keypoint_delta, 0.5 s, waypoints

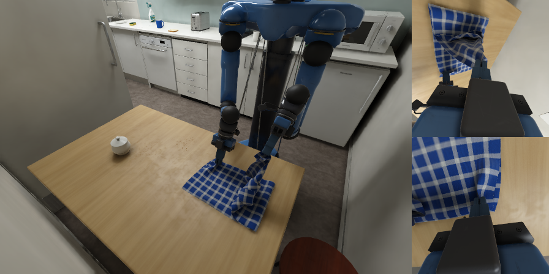R 51 637 598, -21 93 -30, -83 -1 56, 3. L 211 469 485, -47 71 -52, -30 -68 -67, 2. Camera 1402, -1 64 77, 100 1 0

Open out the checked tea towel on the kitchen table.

R405391571466470455474471450 L509489472516505493499495492
